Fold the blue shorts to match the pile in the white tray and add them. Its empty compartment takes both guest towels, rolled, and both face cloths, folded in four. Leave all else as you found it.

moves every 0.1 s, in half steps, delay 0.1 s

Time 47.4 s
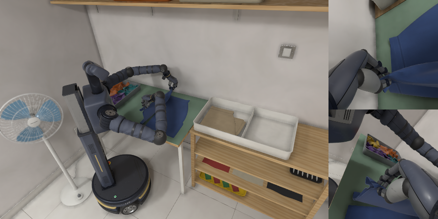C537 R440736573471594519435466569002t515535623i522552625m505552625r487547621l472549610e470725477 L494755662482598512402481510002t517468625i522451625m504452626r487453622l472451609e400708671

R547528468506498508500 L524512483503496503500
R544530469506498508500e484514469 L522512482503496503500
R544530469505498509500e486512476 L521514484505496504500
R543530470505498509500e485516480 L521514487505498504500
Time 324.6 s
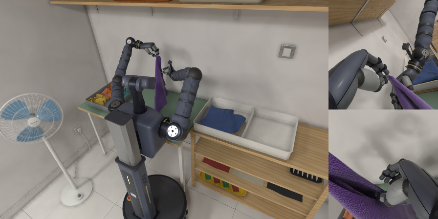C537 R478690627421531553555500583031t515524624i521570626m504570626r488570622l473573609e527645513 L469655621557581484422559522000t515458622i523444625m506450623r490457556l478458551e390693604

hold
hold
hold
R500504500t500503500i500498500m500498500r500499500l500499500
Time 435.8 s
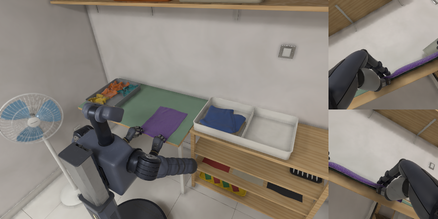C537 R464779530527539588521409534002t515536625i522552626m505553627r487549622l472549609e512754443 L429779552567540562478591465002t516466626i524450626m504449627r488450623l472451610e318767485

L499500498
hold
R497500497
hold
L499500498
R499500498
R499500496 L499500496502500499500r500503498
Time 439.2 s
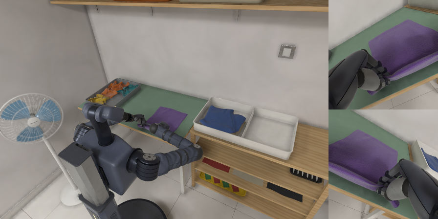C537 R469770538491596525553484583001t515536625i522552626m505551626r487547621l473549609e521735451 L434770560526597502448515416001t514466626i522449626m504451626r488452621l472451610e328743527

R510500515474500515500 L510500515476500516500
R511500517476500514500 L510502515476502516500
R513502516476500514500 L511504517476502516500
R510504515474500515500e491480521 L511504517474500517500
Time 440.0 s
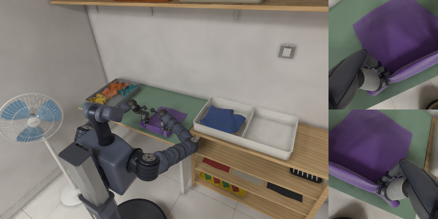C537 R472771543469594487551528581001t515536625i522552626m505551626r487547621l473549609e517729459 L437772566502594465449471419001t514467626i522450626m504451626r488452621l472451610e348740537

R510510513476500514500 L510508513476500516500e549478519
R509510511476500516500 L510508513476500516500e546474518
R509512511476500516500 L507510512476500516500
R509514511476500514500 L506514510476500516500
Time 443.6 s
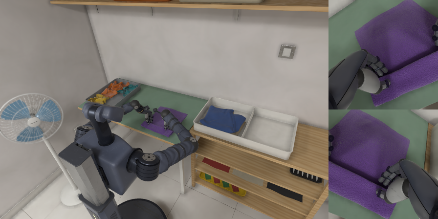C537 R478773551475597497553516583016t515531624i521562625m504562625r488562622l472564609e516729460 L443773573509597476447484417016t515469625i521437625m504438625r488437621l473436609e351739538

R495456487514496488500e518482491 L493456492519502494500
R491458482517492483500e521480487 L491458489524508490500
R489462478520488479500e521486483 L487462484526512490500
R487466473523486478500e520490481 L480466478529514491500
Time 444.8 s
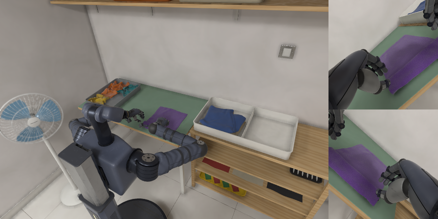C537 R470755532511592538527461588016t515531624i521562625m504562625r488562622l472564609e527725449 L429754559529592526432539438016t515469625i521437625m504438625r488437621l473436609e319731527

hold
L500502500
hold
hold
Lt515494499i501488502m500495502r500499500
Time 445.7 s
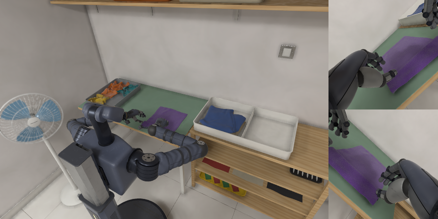C537 R470755531512591539525459588016t515531624i521562625m504562625r488562622l472564609e527725448 L428755558530591527432541439031t552449617i523398624m504408631r486421625l471429610e317730526

Lt488463469m501472482r498459476l492465481
Lt489483486i501492492m501489490r499481484l499484488
Lt495494495i501495494m500492492r500493493l501492492
Lt498499500m500493493
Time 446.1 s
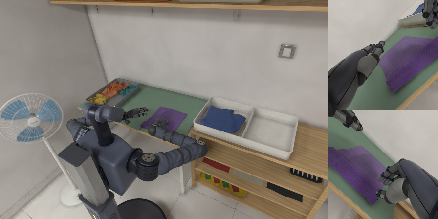C537 R470755531512591539525459588016t515531624i521562625m504562625r488562622l472564609e527725448 L428755558530591527432541439026t557397574i527359600m505352608r482357600l460381590e317730526

Rt514506500i501513502m500505502r499501500 Li500498498
Rt538522491i503542498m499528505r498515503l498505501
Rt548540477i504560487m500558499r497544500l494521499
Rt535552462i504562473m500571485r496560490l490537493 Lr500500499
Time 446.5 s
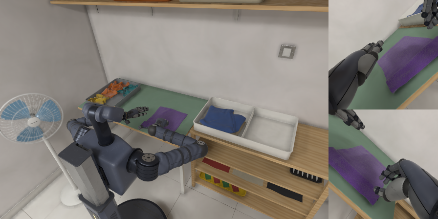C537 R469755531512591539525459588022t532538624i522579627m504571628r487566623l472565609e527725448 L428755558530591527432541439029t555396574i527356597m505346602r482355598l461378586e317730526

Rt504554456i503537478m501558476r497561475l489546481
Rt491535471i501517486m501531480r498539476l493533482
Rt489516487i501506494m501512489r499519485l498517487
Rt492504499i500505494m500505494r500507494l501507493
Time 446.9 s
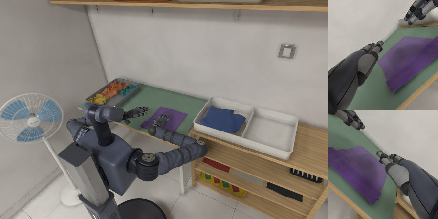C537 R469755531512591539525459588028t563600576i526638603m504647609r483638604l460614594e527725448 L428755558530591527432541439029t555396574i527356597m505346602r482355597l461378586e317730526

Rt496502500m500504495r500503497l500505494 Lr500500501
Lt511508505i499505506m500503503
Ri500501499 Lt523533521i497516516m500513511r501506507l500501501
Lt514563539i496526521m499527519r503515514l502502504
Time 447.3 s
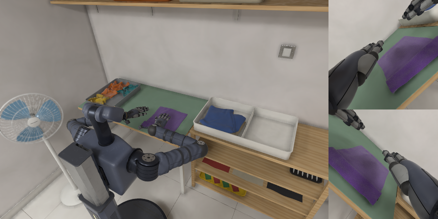C537 R469755531512591539525459588029t556604575i526643597m504653603r482645598l460622586e527725448 L428755558530591527432541439030t558397575i527357598m505347603r482355597l461378586e317730526

Rt501500500 Lt479585545i495532520m499535517r504527519l506509510
Lt441586530i497522512m500530512r504529517l510517515
Lt450556512i498512506m500518505r502519510l508512511
Rt497501500 Lt467529499i500504502m500510502r501512504l505506505
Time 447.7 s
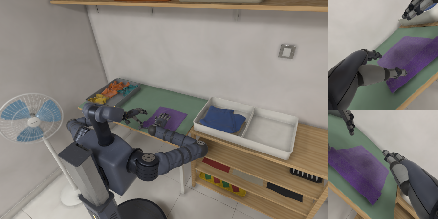C537 R470755531512591539525459588030t557604574i526644597m504653602r482645597l460622585e527725448 L428755558530591527432541439081t550483625i521390622m504384623r486381617l467387595e317730526

Lt488510497l502504503
Lt493504498
Rt502499500 Lt497502499l501502501
Rt502499500
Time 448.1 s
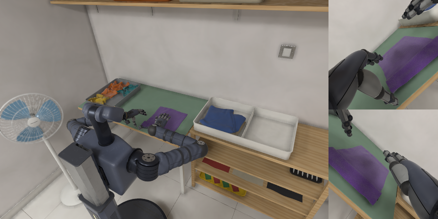C537 R470755531512591539525459588029t554605574i526644597m504653602r482645597l460622585e527725448 L428755558530591527432541439096t516511623i521394624m504393625r487393621l471395602e317730526

Rt507496502i500497504m500500501
Rt521476515i498488513m500492508r501497504l500500501
Rt519446534i496476521m500478517r502487512l502498503
Rt492420545i495468522m500462520r503480516l506491510
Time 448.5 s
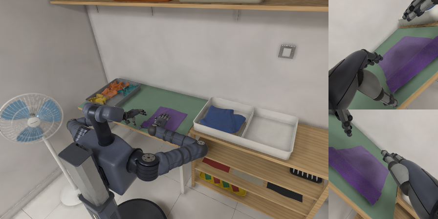C537 R470755531512591539525459588033t563598578i526640601m504652604r483644598l460623585e527725448 L428755558530591527432541439096t515512623i521394624m504393625r487393621l473399604e317730526

Rt447409536m500464514r504476516l510485515
Rt443435517i498485507m500476506r503476512l509487511
Rt463463501r502483507l505493506
Rr501490504
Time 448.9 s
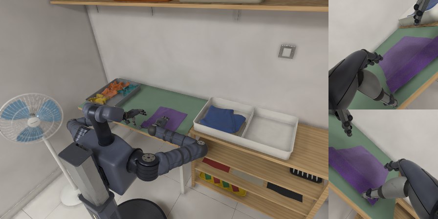C537 R469755531512591539525459588093t532502626i521608623m504610625r487617618l469609599e527725448 L428755558530591527432541439096t515513623i521394624m504393625r487393621l473399604e317730526

Rt493495498l501497502
hold
Rr500499500
Rl501499501
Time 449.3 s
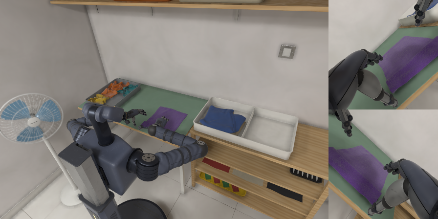C537 R469755531512591539525459588096t516488623i521606624m504607625r488607622l471605602e527725448 L428755558530591527432541439096t515513623i521394624m504393625r487393621l473399604e317730526

hold
hold
R501504508498504505500t500511501i500490501m500493500r500494500l500496502 L507504506496498500500t500488502i500509501m500506500r500507500l500505503
R502508516497506508500t500515501i500484501m500487500r500488500l500491504 L513508512492496501500t500484502i500515501m500512500r500513500
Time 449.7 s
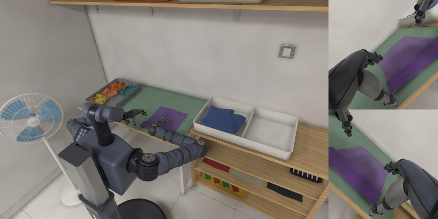C537 R470755531512591539525459588096t515488623i521606624m504607625r488607622l472604602e527725448 L428755558530591527432541439096t515513623i521394624m504393625r487393621l473399604e317730526

R503514525494508511500t500509501m500487500r500488500 L522514517488494503500t500491501m500512500r500513500
R506516530492512512500t500506500m499494500r500490500l500496502 L525518520486490502500t500495500i500505500m500510500r500506500l500503501
R506520530491512515500m499495500r500495500l500496502 L525520520483490500500t500497500i500502500m500505500r500504500l500502501
R505522528491512515500t500507500i500497500m500499500 L525520518484490502500i500503500m500499500l500503501
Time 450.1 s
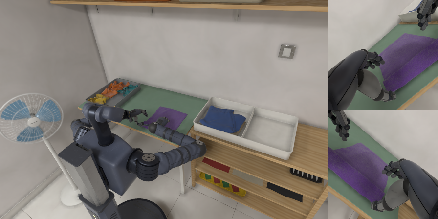C537 R470757536507594534534466588077t515501624i521590625m504594625r488593622l472596606e525727451 L432758561528594521435534433077t515500624i521409625m504407625r487407621l473404607e323734528

R504522526493512514500t500501500i500500501m500497500l501496502 L522522517484490502500t500490500i500506500m500501500
R505524522493512514500 L519524516484490502500t500499500i500499500l500502501
R506524519491514515500i500501500l501500500 L514524514484490502500i500498500l500501501
R505524517491514515500e487506512 L513524512484490502500t500504500l500501500
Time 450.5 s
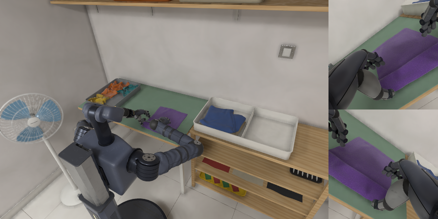C537 R471763542499596528545476586071t515504624i521590626m504591625r488591622l473592608e522730453 L437763564525596511440524424067t515492625i521413625m504409625r487409621l472407608e331738531

R505526513492512512500l500501500 L511526511486492502500
R506526510494508511500 L509528511487492501500l500499500
R505530507495504509500 L506530509490496502500
R505530507495502504500 L505530507494498502500
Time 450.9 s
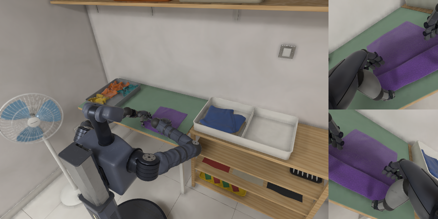C537 R472768544492597522554486583072t515503624i521590625m504590625r488591622l473592608e519732455 L439768567523597501444514418071t515496625i521410625m504409625r487409621l472408608e336741532

R504532505494502502500 L502532506497500503500e507502501
R502532506497500503500 L501532504497500503500
R501526504497500503500 L501526504496500501500
R503518501 L503518501
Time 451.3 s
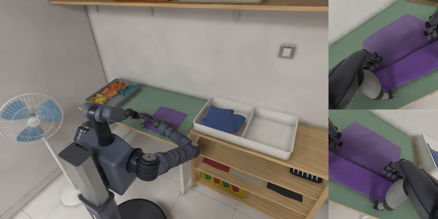C537 R472775546489598519555491583072t515503624i521590625m504590625r488591622l473592608e518735455 L440775568521598498445510417071t515496625i521410625m504409625r487409621l472408608e337742532

R500510500 L500508500498500501500
hold
L500500500
hold
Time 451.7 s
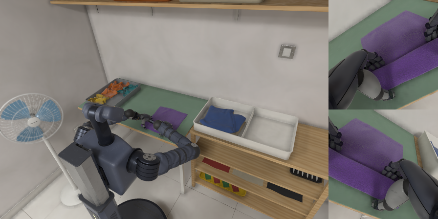C537 R473778546488598518556492583072t515503624i521590625m504590625r488591622l473592608e517736455 L440778568521598496445508417072t515496625i521410625m504409625r487409621l472408608e338743532

hold
R499498498t500505500i500495500m500496500r500496500l500493501 L499500498502500499500t500497500i500505500m500504500r500505500l500503501
R499498496502500499500t500513500i500487500m500488500r500488500l500485501 L498500494t500489500i500512500m500512500r500513500l500511501
R498498494t500513500i500487500m500488500r500488500l500486501 L496500495502500499500i500512500m500512500r500513500l500513501
R498500494501500497500t500512500i500488500m500488500r500488500l500490500 L498500494502500499500t500489500i500512500m500512500r500512500l500511500
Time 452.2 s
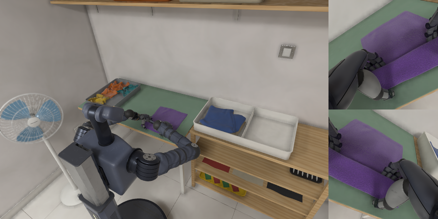C537 R472778545489598518556491583056t515511624i521581625m504583625r488583622l473581609e517736454 L440778567521598497445509417058t515491625i521418625m504417626r487417621l473416610e338743531

R499500496t500509500i500495500m500495500r500495500 L498502494502500499500t500490500i500505500m500505500r500505500l500504500
R498500494502498499500t500502500i500495500m500495500r500495500 L498502494502500499500t500492500i500505500m500505500r500505500l500504500
R498500494502498499500t500502500m500496500r500496500 L496500495504500499500t500497500i500503500m500504500l500504500
R499502496502500499500t500505500i500496500m500498500r500493500l500496500 L497500497t500496500
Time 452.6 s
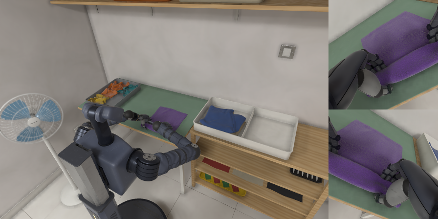C537 R472778544490598519555489583038t515520624i521572625m504573625r488574622l473574609e518737454 L439778566522598499445511417039t515480625i521427625m504426626r487427621l472425609e336743531

R497502497t501521496i500490498m500495499r500494500l500495500 L499502496t500487497i500507499m500504499r500506500l500506500
R498500494501500497500t503531490i500483496m500492498r500495500l500495500 L498502494502500499500t501476494i499512497m500506498r500506500l500506500
R498500494t502521493i500488497r500495500l500495500 L496500495t501483496i500509498r500506500l500506500
R498500494502500499500t500504499i500496499r500494500l500494500 L496500495501500497500t500495499i500504500m500504500r500505500l500504500
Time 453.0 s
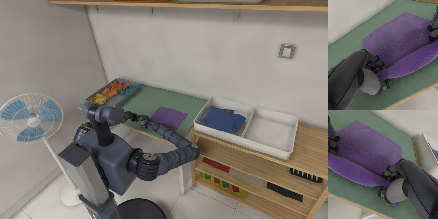C537 R471778543491597520555488583009t516540620i521561623m504567624r488567622l473569609e518737453 L439778565522598500445512418015t516464621i521436624m504432624r487432621l472431609e335743530

R496500495502500499500t499497502i500498500m500498501r500495500l500495500e502496499 L496500495501500497500t499504502i500501501r500504500l500504500
R498500494501500497500t499495502i500499500m500499501r500496500l500496500 L499500496502500499500t499505502r500504500l500503500
R499498498502500499500t499495502i500499501r500497500 L499500498m500502500r500504500l500504500
Rt500495502r500497500l500498500 L499500498t500502501r500504500
